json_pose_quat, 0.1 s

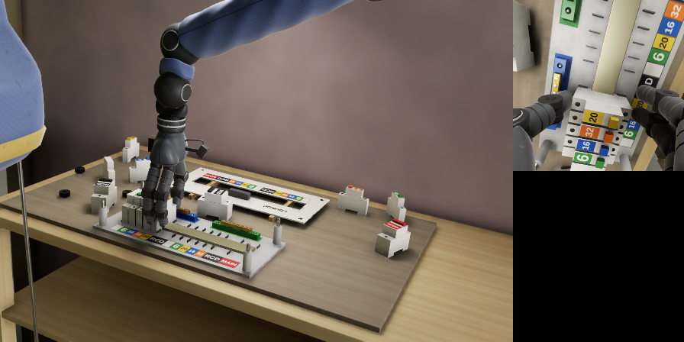R 543 -179 67, -1 0 -100, -100 -9 1, 76, tips 0 -43 179, 15 56 178, -15 55 179. Base. Camera -533 -772 598, 89 32 -33, 37 -93 8
{"arm": {"position": [0.543, -0.179, 0.067], "rotation": [0.001, 0.738, -0.674, -0.004], "gripper": 0.076, "thumb": [0.000, -0.043, 0.179], "index": [0.015, 0.056, 0.178], "middle": [-0.015, 0.055, 0.179]}, "base": [0.000, 0.000, 0.000]}

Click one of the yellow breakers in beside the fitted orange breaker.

{"arm": {"position": [0.543, -0.179, 0.081], "gripper": 0.072, "thumb": [0.000, -0.040, 0.179], "index": [0.015, 0.055, 0.178], "middle": [-0.015, 0.054, 0.179]}}
